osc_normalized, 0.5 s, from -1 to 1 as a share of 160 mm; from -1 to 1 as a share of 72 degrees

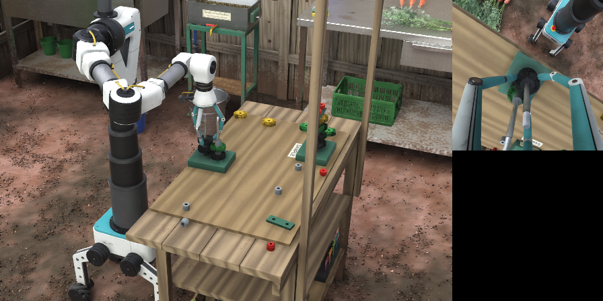R 425 -99 111, 0 0 -100, -4 100 0, 52, tips 0 -33 199, 28 16 199, -27 16 199. Base. Camera 1331 -1991 1290, -34 79 -51, 92 40 0

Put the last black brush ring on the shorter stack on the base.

[0.000, 0.000, 0.006, 0.000, 0.000, 0.000, 0.28, 0.000, -0.129, 0.020, 0.161, 0.094, 0.038, -0.164, 0.093, 0.038, 0.000, 0.000, 0.000]
